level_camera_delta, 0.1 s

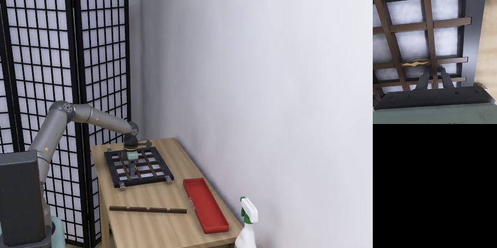R -241 921 1729, 0 100 0, 32 0 -95, 30. Camera 938, 1 36 93, 100 -3 0

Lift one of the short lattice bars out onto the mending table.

R500502500
